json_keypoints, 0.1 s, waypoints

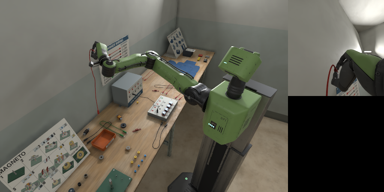R 337 -731 626, 6 -94 -34, -56 -32 77, 1, tips 18 34 106, 19 56 108, 7 45 62, -10 44 55. Base. Camera 779 229 1059, -52 -60 -61, -75 66 -1
{"arm": {"points": [329.7, -618.4, 667.1, 343.0, -727.5, 617.7, 331.1, -734.3, 634.1], "thumb": [17.9, 34.1, 106.5], "index": [18.8, 56.5, 108.1], "middle": [6.6, 44.6, 62.4], "ring": [-10.1, 43.7, 55.2]}, "base": [0.0, 0.0, 0.000]}

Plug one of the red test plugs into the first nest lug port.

{"arm": {"points": [326.0, -585.0, 702.1, 355.3, -692.9, 657.6, 344.7, -700.3, 672.9], "thumb": [19.9, 46.1, 100.5], "index": [20.7, 45.5, 101.1], "middle": [6.7, 44.6, 62.3]}}
